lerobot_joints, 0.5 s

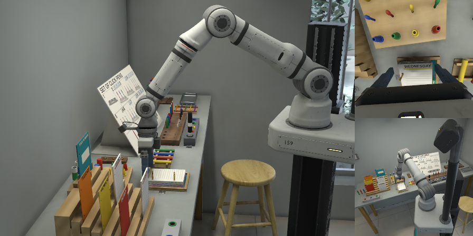R joints 55 53 92 10 35 5, 414 -470 832, 9 5 -99, -92 -37 -10, 110. Torso joints 554. Base. Camera 1723 303 1531, -85 -43 -32, -45 89 0
{"j1.pos": 55.3, "j2.pos": 53.0, "j3.pos": 91.9, "j4.pos": 10.4, "j5.pos": 35.0, "j6.pos": 4.5, "grip.pos": 100, "t1.pos": 554.4, "forward.pos": 0.0, "left.pos": 0.0, "turn_left.pos": 0.0}

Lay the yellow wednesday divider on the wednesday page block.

{"j1.pos": 53.9, "j2.pos": 47.2, "j3.pos": 98.3, "j4.pos": 16.3, "j5.pos": 27.3, "j6.pos": -0.4, "grip.pos": 100, "t1.pos": 554.5, "forward.pos": 0.2, "left.pos": 0.0, "turn_left.pos": 0.0}
